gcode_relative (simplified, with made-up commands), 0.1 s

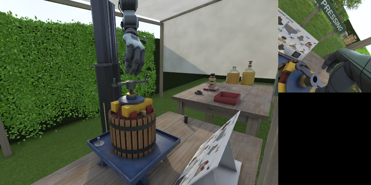R 222 -446 459, -26 -21 -94, 64 -77 0, 58, tips 19 17 149, 31 94 150, 8 95 150, -13 48 79. Base. Camera 412 -1020 519, -25 93 -26, 97 25 -3

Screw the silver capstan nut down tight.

G91 G1 X0.0 Y-0.1 Z0.5 A0.0 B0.0 C0.0 S58.5
